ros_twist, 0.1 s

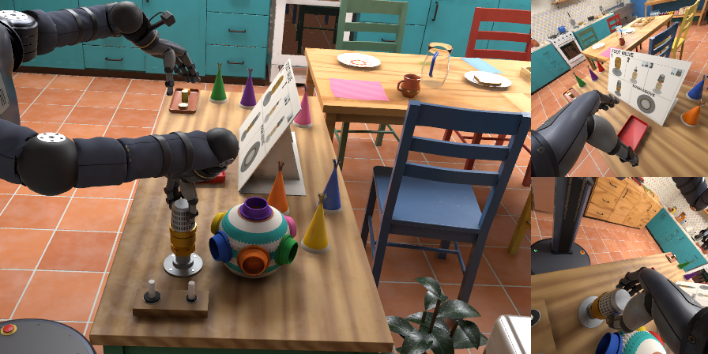R 533 -45 950, 0 0 -100, -70 72 0, 52, tips 15 13 125, 21 80 126, 4 80 126, -12 80 122, -28 82 109. L 459 310 1100, 34 -14 -93, -38 -93 0, 96, tips 15 12 123, 21 -106 124, 4 -106 125, -13 -107 122, -28 -104 102. Base. Camera 742 -1024 1615, -3 87 -50, 99 8 7

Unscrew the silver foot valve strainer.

right_twist: {linear: {x: 0.000, y: 0.000, z: 0.000}, angular: {x: 0.00, y: 0.00, z: 0.00}}
right_gripper: {position: 0.052}
right_thumb: {thumb_x: 0.000, thumb_y: 0.000, thumb_z: 0.000}
right_index: {index_x: 0.000, index_y: 0.000, index_z: 0.000}
right_middle: {middle_x: 0.000, middle_y: 0.000, middle_z: 0.000}
right_ring: {ring_x: 0.000, ring_y: 0.000, ring_z: 0.000}
right_little: {little_x: 0.000, little_y: 0.000, little_z: 0.000}
left_twist: {linear: {x: 0.000, y: 0.000, z: 0.000}, angular: {x: 0.00, y: 0.00, z: 0.00}}
left_gripper: {position: 0.096}
left_thumb: {thumb_x: 0.000, thumb_y: 0.000, thumb_z: 0.000}
left_index: {index_x: 0.000, index_y: 0.000, index_z: 0.000}
left_middle: {middle_x: 0.000, middle_y: 0.000, middle_z: 0.000}
left_ring: {ring_x: 0.000, ring_y: 0.000, ring_z: 0.000}
left_little: {little_x: 0.000, little_y: 0.000, little_z: 0.000}
cmd_vel: {linear: {x: 0.000, y: 0.000}, angular: {z: 0.00}}
